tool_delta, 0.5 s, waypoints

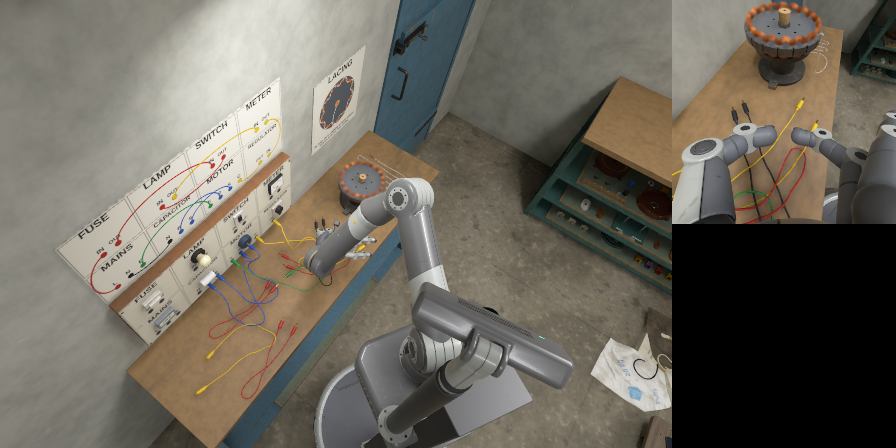R 121 1422 842, 29 62 73, 93 -1 -35, 16, tips 0 -21 158, 30 125 157, 0 19 160, -30 124 157. Base. Camera 2381, 6 85 53, 100 -7 0

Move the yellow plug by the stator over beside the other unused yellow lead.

R508523559464506510501t500500500i500500500m500500500r500500500
